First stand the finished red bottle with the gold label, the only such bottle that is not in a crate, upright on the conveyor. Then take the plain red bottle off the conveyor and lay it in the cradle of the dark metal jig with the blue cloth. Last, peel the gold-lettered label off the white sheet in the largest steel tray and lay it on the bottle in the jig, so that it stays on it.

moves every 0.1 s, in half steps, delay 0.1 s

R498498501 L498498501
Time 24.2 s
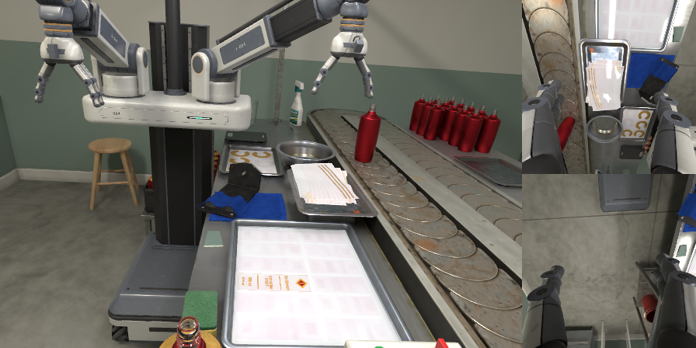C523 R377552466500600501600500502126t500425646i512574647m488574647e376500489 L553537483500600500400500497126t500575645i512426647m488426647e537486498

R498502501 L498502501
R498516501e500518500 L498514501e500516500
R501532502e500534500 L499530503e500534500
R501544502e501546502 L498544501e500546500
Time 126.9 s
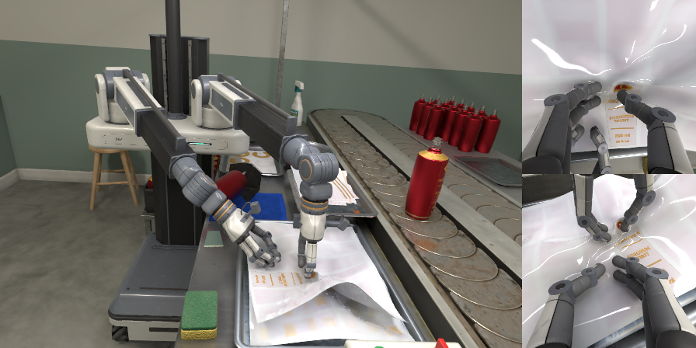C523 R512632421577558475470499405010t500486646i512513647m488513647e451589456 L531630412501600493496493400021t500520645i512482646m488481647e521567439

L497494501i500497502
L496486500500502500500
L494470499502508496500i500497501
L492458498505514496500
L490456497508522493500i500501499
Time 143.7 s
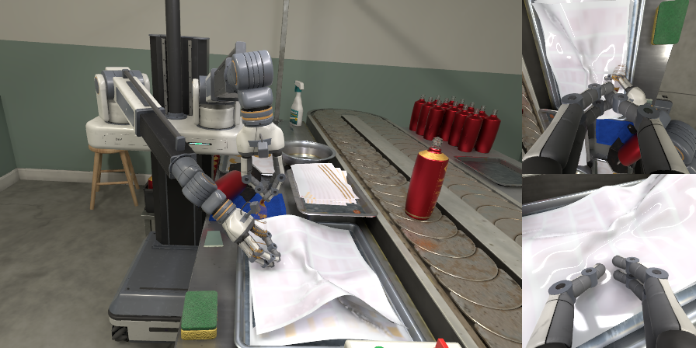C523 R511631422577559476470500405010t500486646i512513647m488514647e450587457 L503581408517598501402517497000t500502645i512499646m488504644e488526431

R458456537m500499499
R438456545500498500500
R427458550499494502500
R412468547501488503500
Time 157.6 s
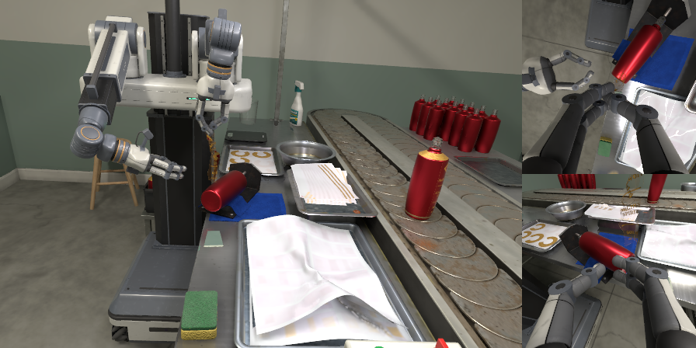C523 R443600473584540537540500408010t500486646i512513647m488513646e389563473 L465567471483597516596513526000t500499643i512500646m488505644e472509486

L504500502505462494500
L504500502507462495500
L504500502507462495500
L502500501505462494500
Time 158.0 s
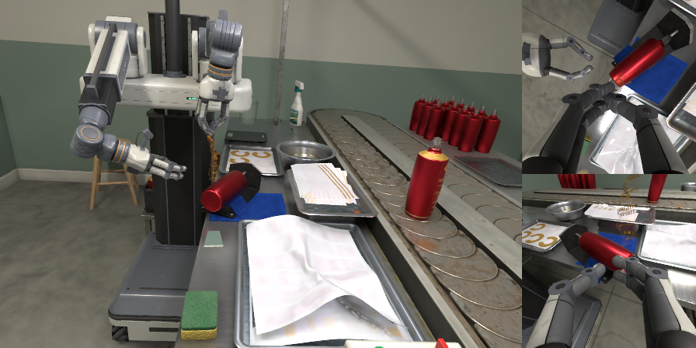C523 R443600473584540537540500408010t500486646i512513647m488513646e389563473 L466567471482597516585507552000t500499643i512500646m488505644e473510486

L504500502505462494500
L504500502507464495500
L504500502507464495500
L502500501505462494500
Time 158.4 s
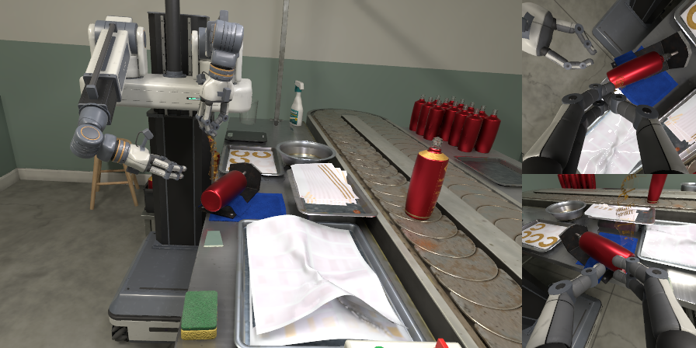C523 R443600473584540537540500408010t500486646i512513647m488513646e389563473 L466568471483597516568500573000t500499643i512500646m488505644e473510486

L503500504505462494500
L503500504507462495500
L504500502507462495500
L502502501505462494500
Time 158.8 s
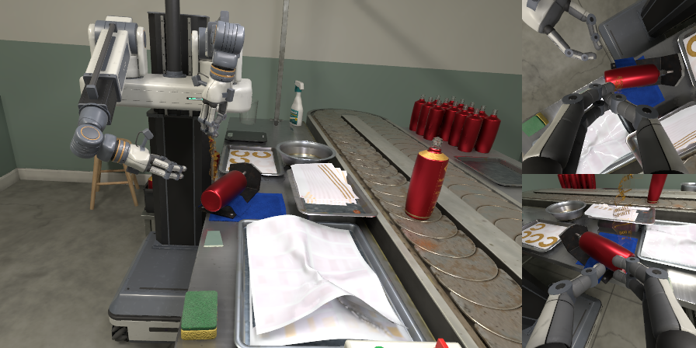C523 R443600473584540537540500408010t500486646i512513647m488513646e389563473 L467568471482597516545494589000t500499643i512500646m488505643e474511486

L502502501505464494500
L501500503505472496500
L503498504504480497500
L501498503503488499500
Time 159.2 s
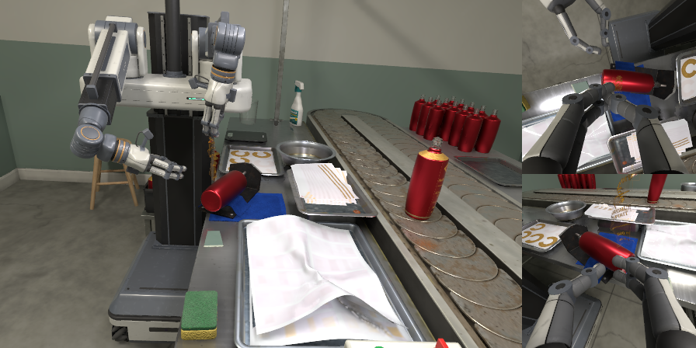C523 R443600473584540537540500408010t500486646i512513647m488513646e389563473 L467569471483597515524489596000t500499643i512500646m488505643e474511486

hold
hold
hold
hold
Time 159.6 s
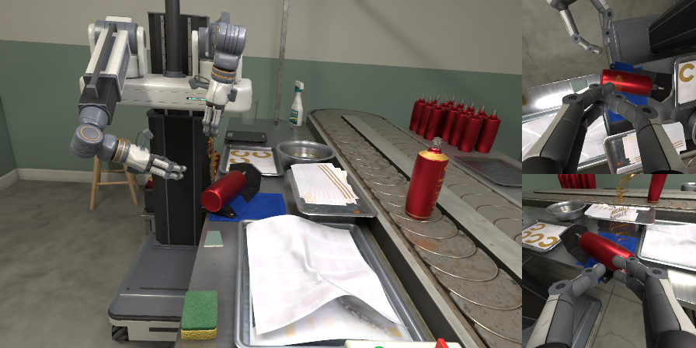C523 R443600473584540537540500408010t500486646i512513647m488513646e389563473 L467569471482597515522489597000t500499643i512500646m488505643e474511486

hold
hold
L501512498
L502526496
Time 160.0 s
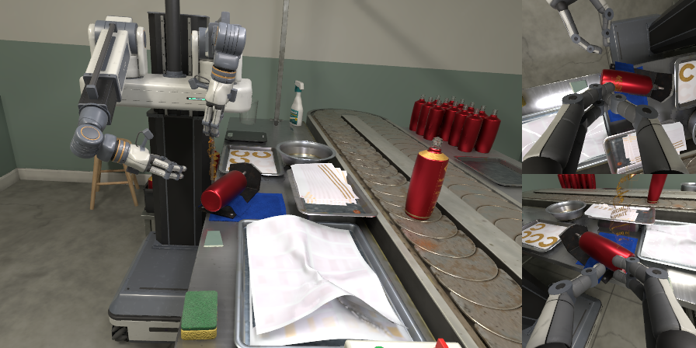C523 R443600473584540537540500408010t500486646i512513647m488513646e389563473 L468570471482597515523489597000t500499643i512500646m488505643e474512486

L505532503503500499500
L507530513504500500500
L509526523506500501500
L510524528508500502500
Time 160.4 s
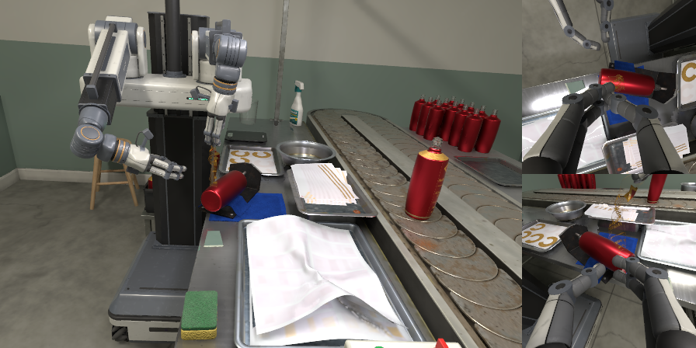C523 R443600473584540537540500408010t500486646i512513647m488513646e389563473 L469577473482597518523486596000t500499643i512500646m488505643e475517486

L510522528510500503500
L510522528510500503500
L510522528510500503500
L510522528510500503500
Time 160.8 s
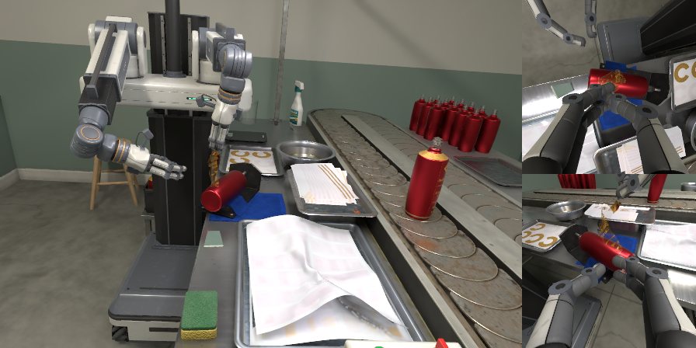C523 R443600473584540537540500408010t500486646i512513647m488513646e389563473 L471582479480595525523479595000t500499643i512500646m488505643e478522488

L511520526510500503500
L509516523510500503500
L503510515
hold
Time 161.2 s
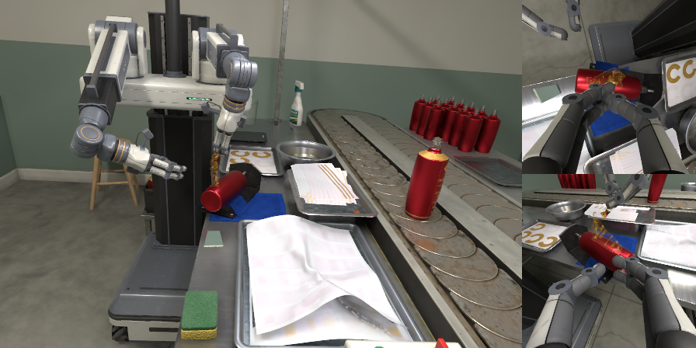C523 R443600473584540537540500408010t500486646i512513647m488513646e389563473 L473586483478592531524474594000t500499643i512500646m488505643e480526488

hold
hold
hold
hold
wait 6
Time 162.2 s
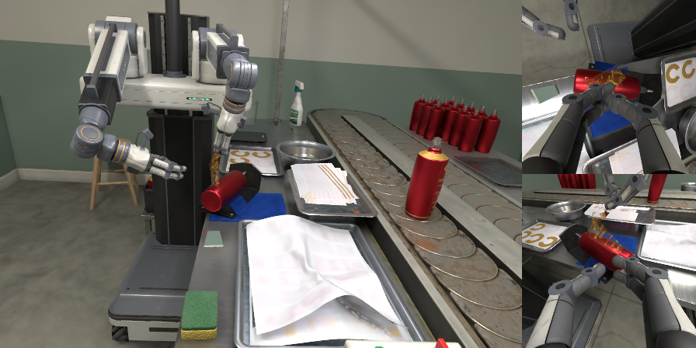C523 R443600473584540537540500408010t500486646i512513647m488513646e389563473 L473586483478592531524474594000t500499643i512500646m488505643e480526488

hold
hold
hold
hold
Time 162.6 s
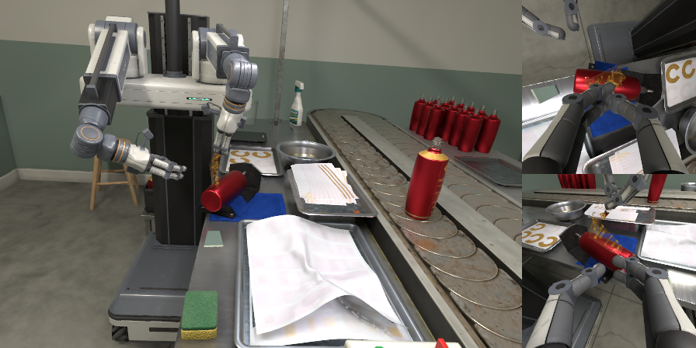C523 R443600473584540537540500408010t500486646i512513647m488513646e389563473 L473586483478592531524474594000t500499643i512500646m488505643e480526488

hold
hold
hold
hold
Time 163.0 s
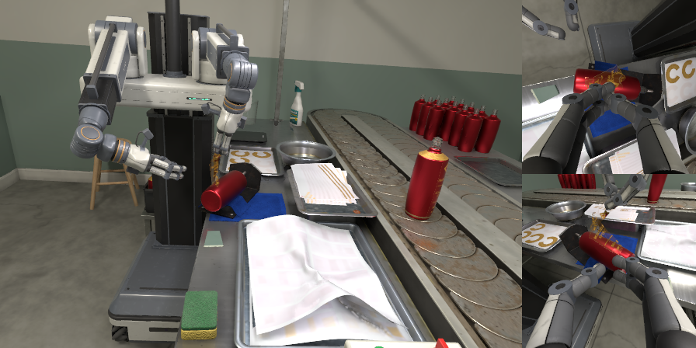C523 R443600473584540537540500408010t500486646i512513647m488513646e389563473 L473586483478592531524474594000t500499643i512500646m488505643e480526488

hold
hold
hold
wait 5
L512504511502500501500
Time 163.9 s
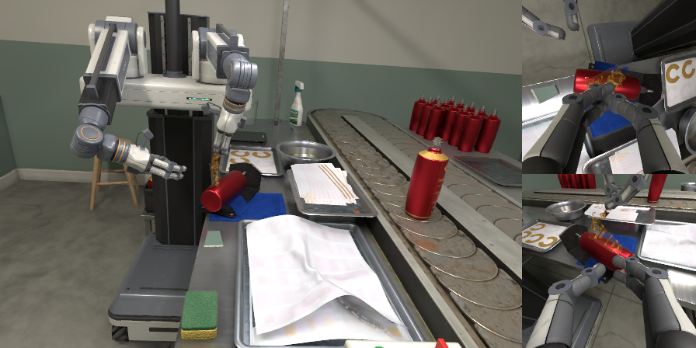C523 R443600473584540537540500408010t500486646i512513647m488513646e389563473 L473586483478592531524474594000t500499643i512500646m488505643e480526488

L524510524505500503500
L528512528507500504500
L528514528506500505500
L525516529506500505500
